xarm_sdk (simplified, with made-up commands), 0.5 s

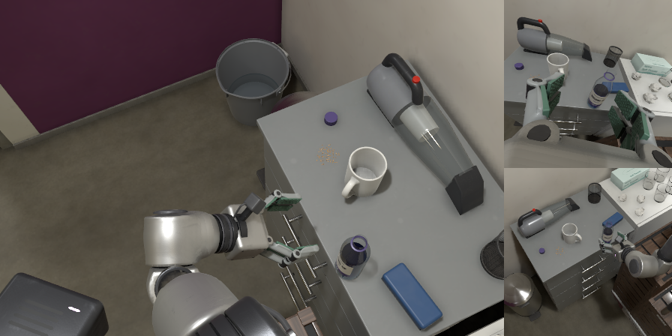R 401 362 195, 85 -11 -52, -15 -99 -3, 86. Camera 226 86 1097, 15 42 -90, 91 -40 -4
arm.set_servo_cartesian([401.5, 361.8, 195.3, -176.5, -58.4, -11.4])
arm.set_gripper_position(652)

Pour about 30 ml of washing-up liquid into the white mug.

arm.set_servo_cartesian([408.8, 320.0, 156.8, -178.5, -62.5, -12.4])
